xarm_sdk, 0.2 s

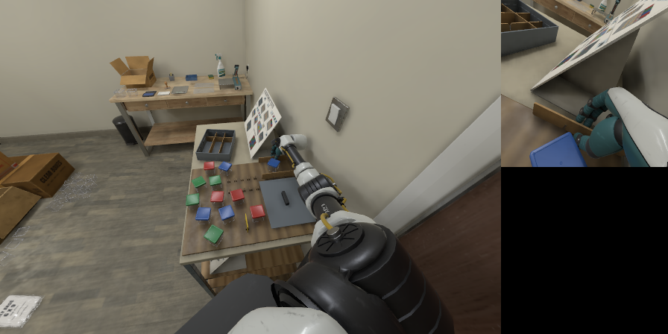R 533 -626 39, 17 16 -97, 86 -51 7, 14, tips 15 32 124, 24 62 126, 6 61 125, -10 40 66, -22 39 60. Base. Head -40 43. Camera 62 -59 661, 55 -46 -69, -64 -77 1
arm.set_servo_cartesian([533.1, -626.1, 39.1, 176.0, -13.2, 60.1])
arm.set_gripper_position(121)
arm.move_thumb(15.5, 32.5, 124.4)
arm.move_index(23.8, 61.6, 125.7)
arm.move_middle(5.9, 60.8, 125.2)
arm.move_ring(-9.8, 40.2, 66.0)
arm.move_little(-21.6, 39.1, 59.8)
base.move(0.0, 0.0, 0.0)
head.move(-39.5, 43.2)

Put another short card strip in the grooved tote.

arm.set_servo_cartesian([533.1, -626.0, 39.0, 176.0, -13.2, 60.1])
arm.set_gripper_position(56)
arm.move_thumb(15.5, 37.5, 124.4)
arm.move_index(23.8, 55.6, 125.7)
arm.move_middle(5.9, 55.8, 125.2)
arm.move_little(-21.5, 39.2, 59.9)
base.move(0.0, 0.1, 0.0)
